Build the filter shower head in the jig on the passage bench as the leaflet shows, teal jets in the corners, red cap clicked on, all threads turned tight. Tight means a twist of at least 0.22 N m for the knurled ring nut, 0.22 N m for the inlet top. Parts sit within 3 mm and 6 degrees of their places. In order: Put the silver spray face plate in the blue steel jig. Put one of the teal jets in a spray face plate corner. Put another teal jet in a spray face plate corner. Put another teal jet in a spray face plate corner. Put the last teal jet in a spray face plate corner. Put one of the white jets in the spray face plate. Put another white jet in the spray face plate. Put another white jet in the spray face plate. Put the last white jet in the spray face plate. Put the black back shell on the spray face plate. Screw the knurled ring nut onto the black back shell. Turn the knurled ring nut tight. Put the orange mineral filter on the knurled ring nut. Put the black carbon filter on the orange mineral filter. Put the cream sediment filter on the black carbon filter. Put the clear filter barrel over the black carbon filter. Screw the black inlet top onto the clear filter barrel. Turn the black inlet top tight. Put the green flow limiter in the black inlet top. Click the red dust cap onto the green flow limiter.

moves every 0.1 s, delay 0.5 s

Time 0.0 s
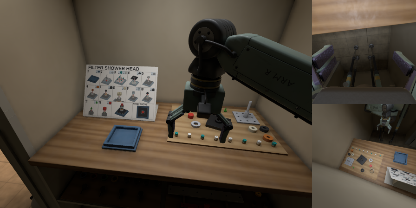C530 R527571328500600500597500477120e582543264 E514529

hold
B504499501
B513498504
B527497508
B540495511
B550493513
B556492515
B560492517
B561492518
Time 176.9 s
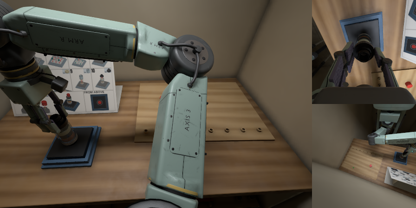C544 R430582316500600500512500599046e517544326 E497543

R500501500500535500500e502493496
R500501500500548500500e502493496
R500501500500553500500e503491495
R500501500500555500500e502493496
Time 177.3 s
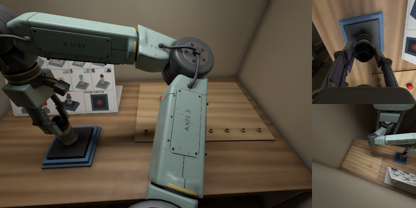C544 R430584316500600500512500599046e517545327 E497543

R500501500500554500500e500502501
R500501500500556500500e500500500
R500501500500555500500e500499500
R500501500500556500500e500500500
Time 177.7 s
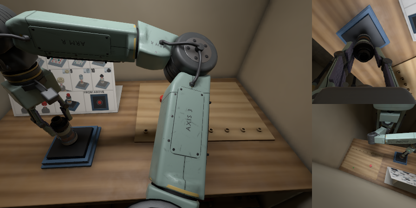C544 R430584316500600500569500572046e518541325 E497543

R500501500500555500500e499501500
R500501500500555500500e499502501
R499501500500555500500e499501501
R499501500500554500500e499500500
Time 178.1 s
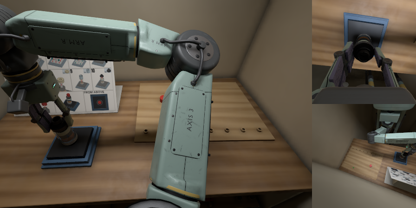C544 R430584316500600500600500509046e518541325 E497543

R499501500500556500500e499501501
R499501500500556500500e499502501
R499501500500556500500e500497498
R499501500500555500500e500500500
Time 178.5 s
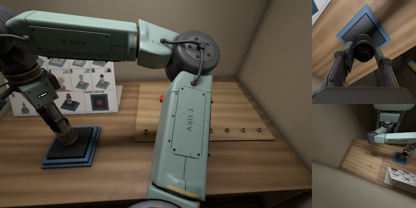C544 R430584316500600500567500426046e518541325 E497543

R499501500500555500500e499503502
R499501501500555500500e500500500
R499501501500555500500e500500500
R500501501500555500500e500498499
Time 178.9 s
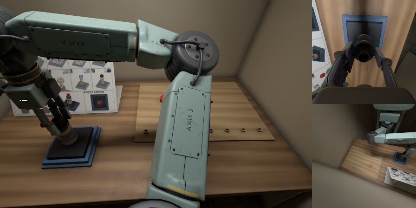C544 R430584316500600500489500401046e518540324 E497543

R500501501500556500500e500499500
R500501501500556500500e499504502
R500501501500556500500e500502501
R500501501500555500500e500499499
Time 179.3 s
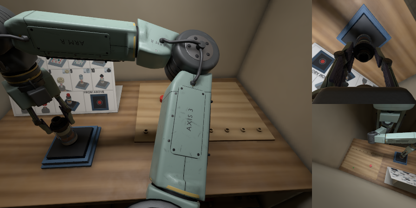C544 R430584316500600500420500440046e518541325 E497543

R500501501500555500500e500499500
R500501501500550500500e501499499
R500501500500541500500
R500501500500525500500
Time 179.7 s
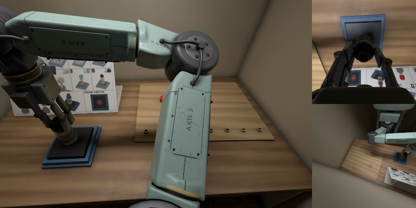C544 R430584316500600500402500519046e518541325 E497543

hold
hold
hold
R500501500500500500510
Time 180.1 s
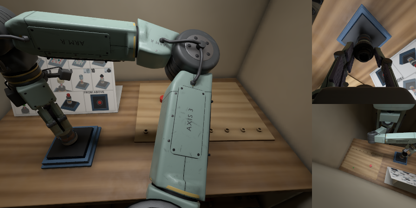C544 R430584316500600500439500580046e519539324 E497543

hold
hold
hold
R500500500
hold
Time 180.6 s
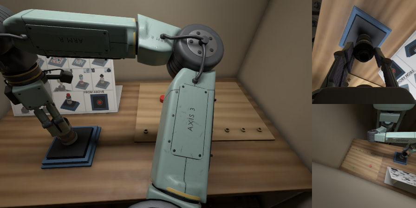C544 R430584316500600500446500584046e519538323 E497543

R500500500500490500500
R500500500500473500500e496515509
R500500500500459500500
R500500500500450500500
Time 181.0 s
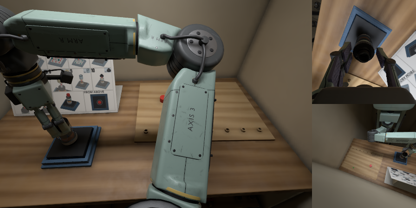C544 R430584316500600500446500584056e519538323 E497543

R500500500500445500500e491526513
R500501500500443500500e495514507
R499501500500444500500e498504502
R500500499500444500500e499500500
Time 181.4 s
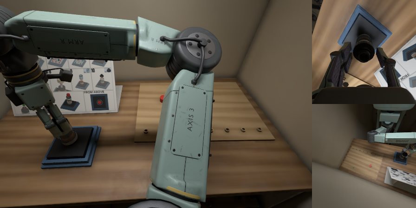C544 R430584316500600500426500567056e518543326 E497543

R500500499500443500500e501496498
R500500500500445500500e500500500
R500500500500445500500e500500500
R500500500500443500500e500502501
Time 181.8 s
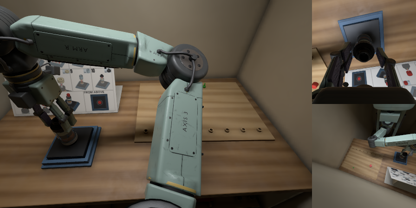C544 R430585316500600500400500493056e516549329 E497543

R501500500500443500500e500500500
R500500500500443500500e501499500
R500500500500444500500e501500500
R500500500500443500500e501499499
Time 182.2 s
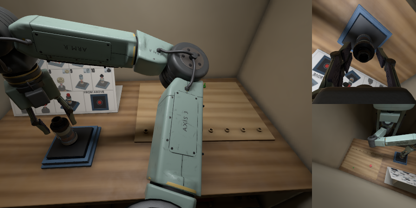C544 R430584316500600500439500421056e515549329 E497543

R500500500500444500500e501498499
R500500500500443500500e500502501
R500500500500444500500e500500500
R500500501500443500500e499503501
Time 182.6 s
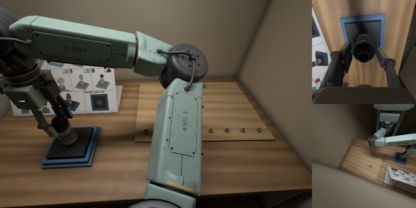C544 R430585316500600500520500402056e516550329 E497543

R500500501500444500500e500500500
R500500500500445500500e501495498
R500500500500448500500e500499500
R500500500500452500500e499500500
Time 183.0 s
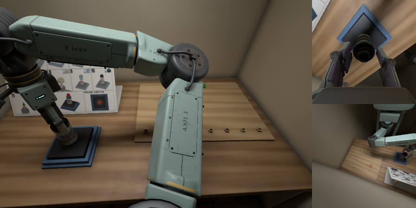C544 R430584316500600500586500449056e516549329 E497543

R500500500500465500500e501496498
R500500500500484500500
hold
R500500500
